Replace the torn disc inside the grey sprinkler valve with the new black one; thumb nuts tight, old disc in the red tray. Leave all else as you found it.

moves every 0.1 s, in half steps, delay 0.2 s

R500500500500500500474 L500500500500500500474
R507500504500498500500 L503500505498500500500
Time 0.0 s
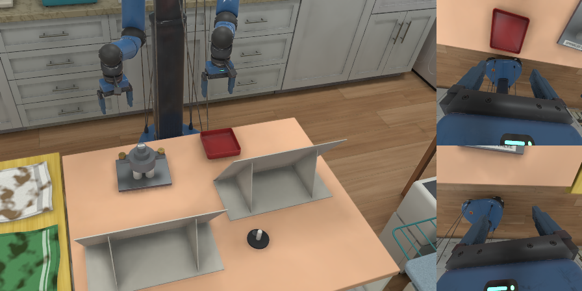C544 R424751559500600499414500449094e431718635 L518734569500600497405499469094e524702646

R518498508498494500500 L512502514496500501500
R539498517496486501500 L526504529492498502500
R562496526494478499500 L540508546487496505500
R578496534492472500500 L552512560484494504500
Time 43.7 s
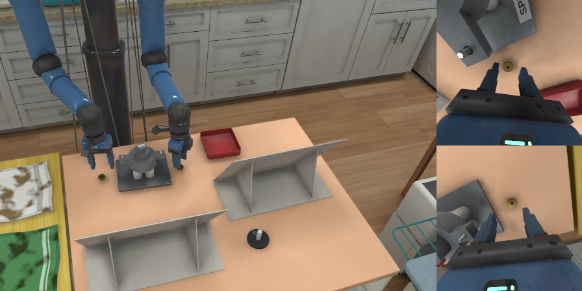C544 R420772512515598491401515498056e358718578 L485779525507599490538506592044e453720606

R581436508494512465500 L478468523478512480500
R593444498496510466500 L471476519477512482500
R591450493498508467500 L464484516474510483500
R579456495499508470500 L457488515474512483500
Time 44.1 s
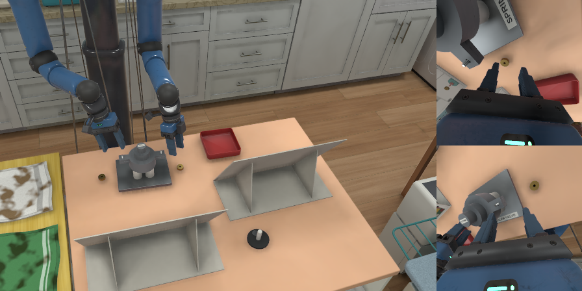C544 R436757515539591483408540505056e358719581 L480772531519594472548516586044e449716624

R556468499500506478500 L458492514477512487500
R532478500503510486500 L463494511480510492500
R513490499523538485500 L473496509485508494500
R504498500544570481500 L485498505492512493500
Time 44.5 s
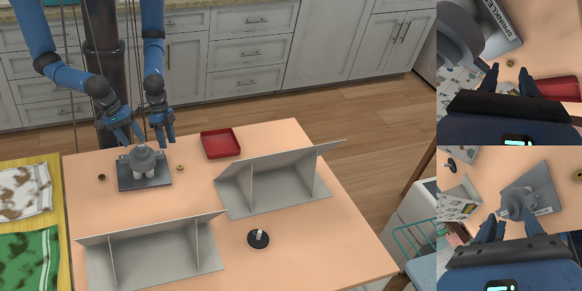C544 R449750515551583481416554509056e361718579 L472770533525586456556524579044e453711640

R501502498556586479500 L493500502507540477500
R498500499557588480500 L498502499521570457500
R498500499556588479500 L500502500527584448500
R500500500556588479500 L500500500527586448500
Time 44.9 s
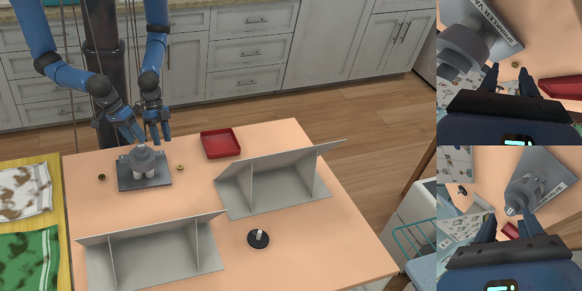C544 R450749515553583481452548573056e361718578 L469770534526582450581510558044e456709643

R499500502556586479500 L500498500527586448500
R499498502556586479500 L500498500528586446500
R500500500557588480500 L500500500528586446500
R500500500557588480500 L500500500528588446500
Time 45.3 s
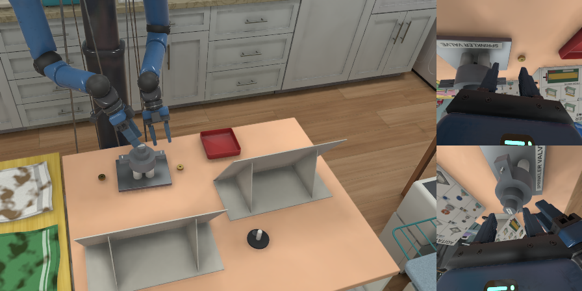C544 R450749515553582480509518598056e361718579 L469770534526583450596471502044e456710643

R500500500556588479500 L500500500528588446500
R500500500556588479500 L500500500527586448500
R500500500557588480500 L500500500527586448500
R500498500556588479500 L500498500528588446500
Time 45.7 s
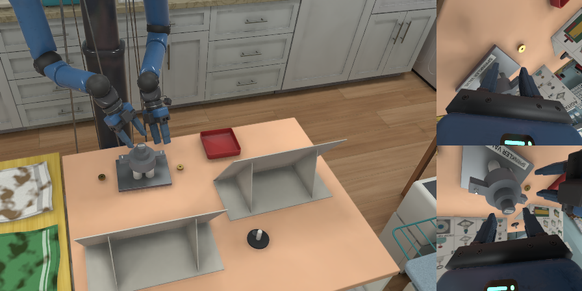C544 R450750515553583480573468560056e361718579 L469770534526583450548444433044e456710643

R500498500556588479500 L500498500528588446500
R500500500556588477500 L500500500527586448500
R500500500556588477500 L500500500527586448500
R499500502557588480500 L500500500528588446500
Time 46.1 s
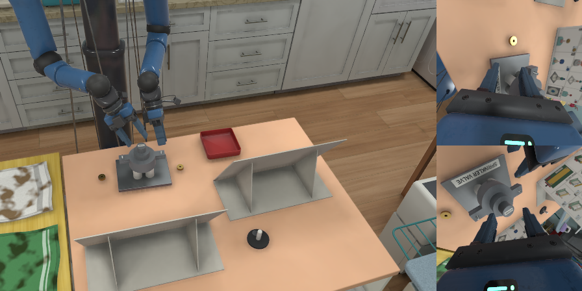C544 R450749515553583480584445495056e361718578 L469770534526583450482453413044e456710643

R500498500557586480500 L500500500526588446500
R500500500556586479500 L500500500524582451500
R500500500556588479500 L500500500516550470500
R500500500556588479500 L500498500
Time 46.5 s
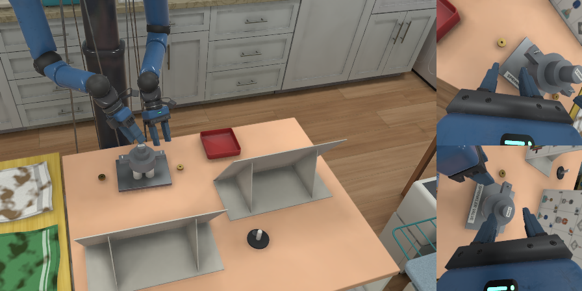C544 R450749515553583481546453425056e361718578 L469770534526582449419490442044e456709643

R500498500556588479500 L499498502501502498500
R500500500553582480500
R499500502532550489500 L500500500
R500500500512516496500
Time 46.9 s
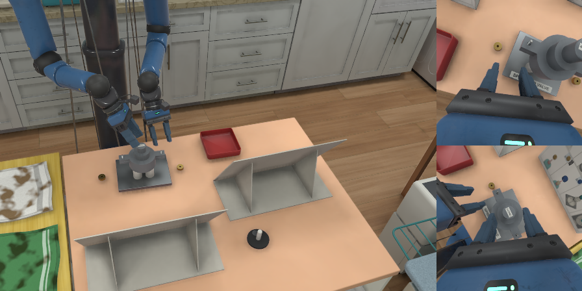C544 R450749515553582480480490403056e361718579 L469770534526582450411500455044e456709643

R500498500503502499500
hold
R500502500
R507510498
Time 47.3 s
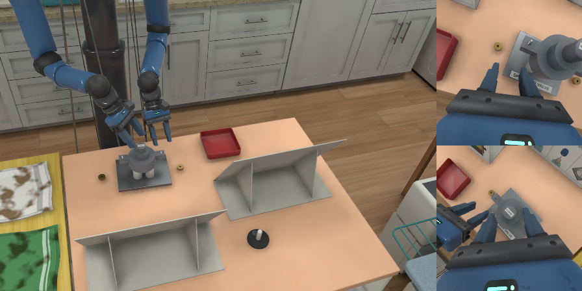C544 R450749515553582481466501406056e361718578 L469770534526582450411500454044e456710643

R512516496
R516522493
R517526494497500501500
R517526496
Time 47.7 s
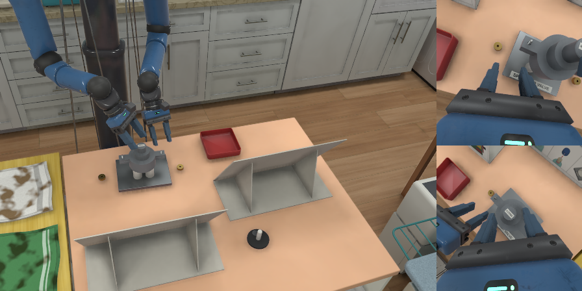C544 R452752514553583481466500406056e362718577 L469770534526582450411500454044e456710643

R512520496500500500500
R506510496
hold
hold
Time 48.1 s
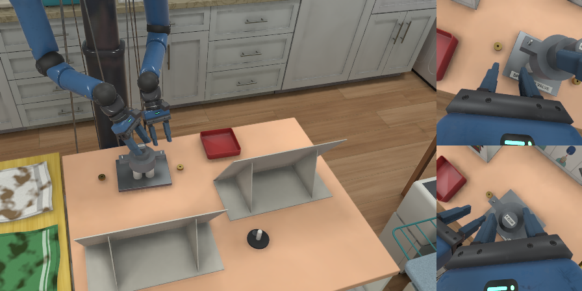C544 R455757513553583480466500406056e364717576 L469770534526582450411500454044e456710643

R500498500500500500460
R500500500500500500460
R500500500500500500460
R499500502500500500460
R499498502500500500462
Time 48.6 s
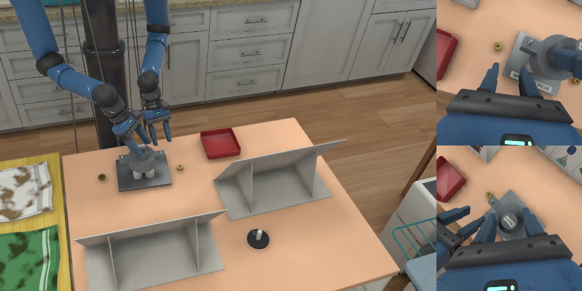C544 R455757513553583480466500406045e364717576 L469770534526582450411500454044e456710643

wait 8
R500498500
hold
hold
R500488500
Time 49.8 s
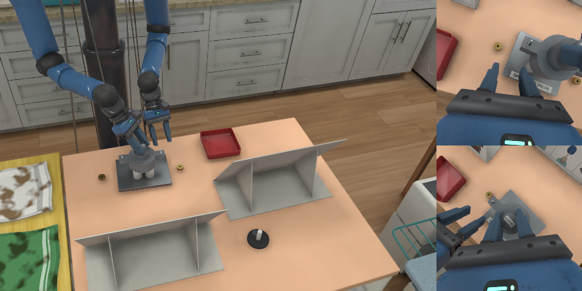C544 R455757513553583480466500406031e364717576 L469770534526582450411500454044e456710643

R500476500
R500466500
R498458499 L498498499500500500494
R495448491500502500500 L492492493500504500500
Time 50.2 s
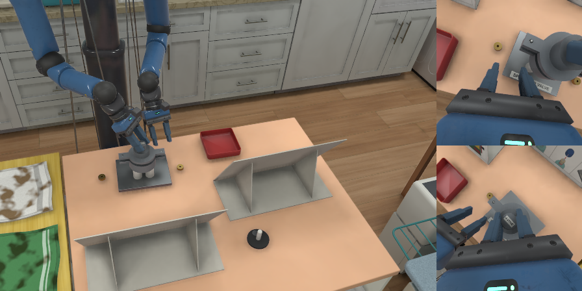C544 R455753513553583480466500406031e364717576 L469770534526582450411500454044e456710643

R490438481500506500500 L481484482500508500500
R480430464500510500500 L463472464500516500500
R470424450500512500500 L447462449500522500500
R467422442500514500500 L442456440500522500500
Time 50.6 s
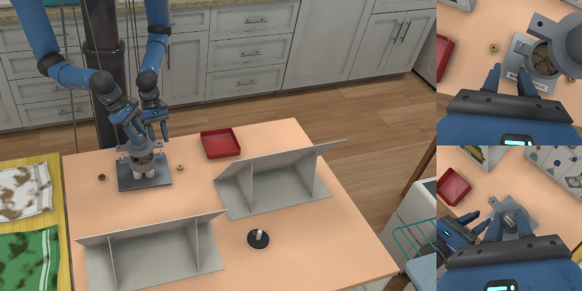C544 R453739508552583478462499408031e367716573 L465766530523582448408500461038e458711640

R468422440500514500500 L445460444500518500500
R470420441500514500500 L459472458500514500500
R469422443500512500500 L474482473499508502500
R470428450500512500500 L488492487
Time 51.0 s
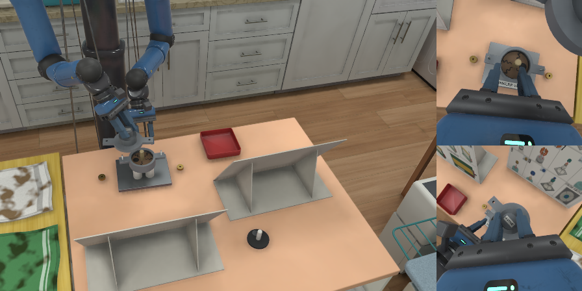C544 R445722495550583473452500412031e371713564 L453758518515582445403501474038e461715628

R474436457500510500500 L496498499500502500500
R482454469498508499500
R490472481
R495486491500502500500
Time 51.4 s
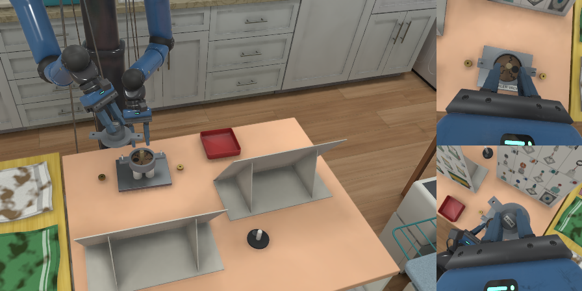C544 R440709485548582469446500416031e374708555 L452757516514582445403500476038e461716626

hold
hold
hold
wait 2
R502500501
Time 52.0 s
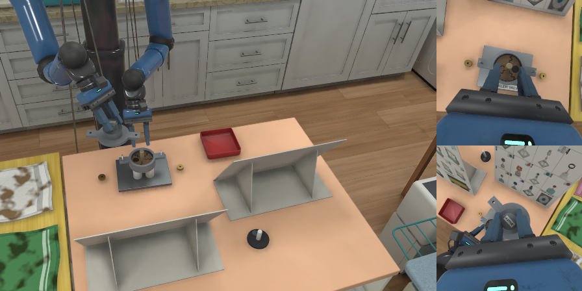C544 R439707484547582469445500417031e374707554 L452757516514582445403500476038e460716627

hold
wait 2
L501506496
L504514491
L505522483
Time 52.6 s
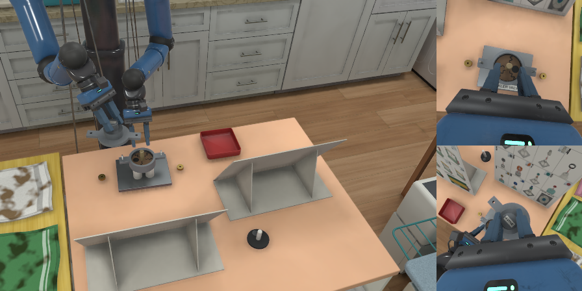C544 R440707484547582469445500416031e374707554 L452757516514582445403500476038e460716626

L506530479
L505532481
L505526483
L503520486
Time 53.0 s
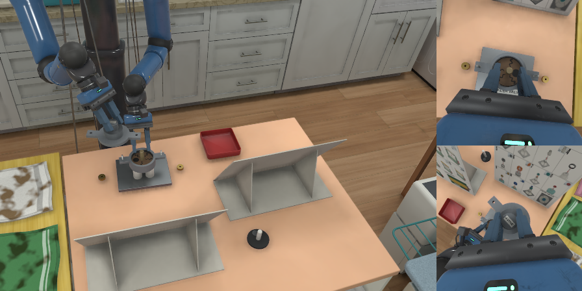C544 R440707484547582469445500416031e374707554 L453764512514582445403500475038e459717623

R499498502 L503514493
L501506496
hold
hold
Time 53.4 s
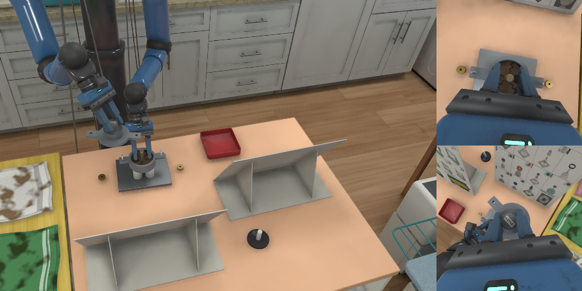C544 R440707484547582469445500416031e374708554 L454767510514582445403500475038e458717621

L498500499500500500462
hold
hold
hold
hold
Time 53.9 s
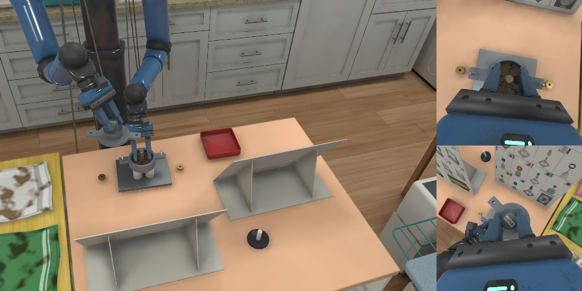C544 R440707484547582469445500416031e374708554 L454767509514582445403500476038e458717621

hold
hold
hold
hold
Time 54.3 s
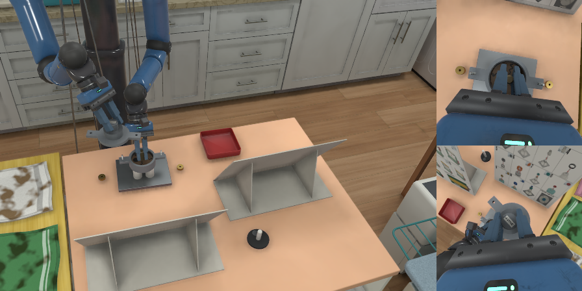C544 R440707484547582469445500416031e374708554 L454767509514582445403500475014e458717621

hold
L499486502
L499472502
L500456500
L502444501500498500500
L511446504502494501500
